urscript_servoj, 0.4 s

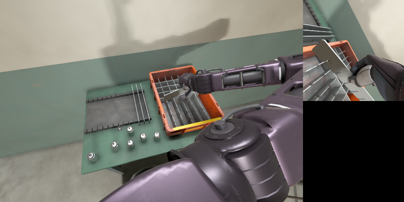R joints 36 100 -70 135 18 -54 75, 353 -394 187, 5 -27 -96, 99 -13 9, 0, tips 13 34 104, 20 45 105, 6 46 105, -9 36 47, -18 35 43. Torso joints 771. Base. Head -33 56. Camera 109 -42 660, 47 -30 -83, -55 -84 0
servoj([0.6198, 1.7434, -1.2166, 2.3536, 0.3101, -0.9442, 1.3064])
rq_move(255)
set_thumb([0.013, 0.034, 0.104])
set_index([0.020, 0.045, 0.105])
set_middle([0.006, 0.046, 0.105])
set_ring([-0.009, 0.036, 0.047])
set_little([-0.018, 0.035, 0.043])
set_torso([0.771])
set_base([0.000, 0.000, 0.0000])
set_head([-0.5790, 0.9763])

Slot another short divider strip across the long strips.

servoj([0.5800, 1.6100, -1.2621, 2.2719, 0.2266, -1.0390, 1.3934])
set_thumb([0.013, 0.044, 0.101])
set_index([0.019, 0.041, 0.104])
set_middle([0.005, 0.043, 0.104])
set_ring([-0.009, 0.035, 0.048])
set_head([-0.5760, 0.9759])
